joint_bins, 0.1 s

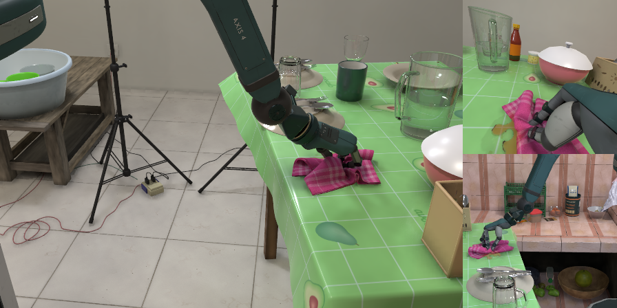R joints -19 84 71 -25 42, 705 255 817, 18 48 -86, 97 -23 7, 2, tips 14 34 123, 21 46 124, 5 56 120. Torso joints 803. Camera 573 -662 1331, -10 87 -48, 99 11 1

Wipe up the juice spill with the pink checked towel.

126 133 115 136 129 0 128 128 128 128 128 128 128 128 128 128
